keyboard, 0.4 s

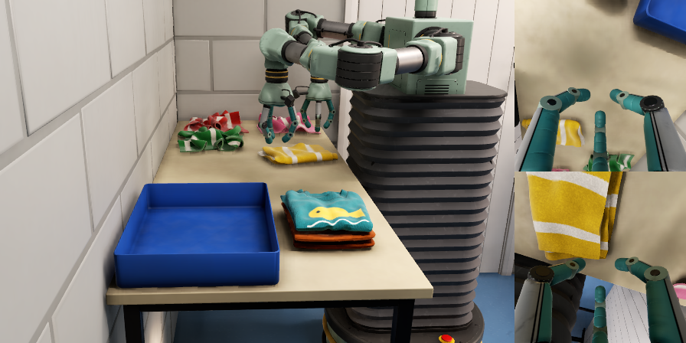R 209 414 1763, 0 100 1, 9 -1 100, 51, tips 0 -33 147, 29 17 147, -29 17 147. L 52 357 1380, 0 100 1, -64 0 -77, 35, tips 0 25 147, 22 -13 147, -22 -13 147. Base. Camera 506, 0 31 95, 100 -1 0

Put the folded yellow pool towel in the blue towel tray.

R> a1 r3 s7 e6 z2 index 1 1 0 L> d2 w9 e5 z18 thumb 0 6 0 index 6 -4 0 middle -4 -2 0
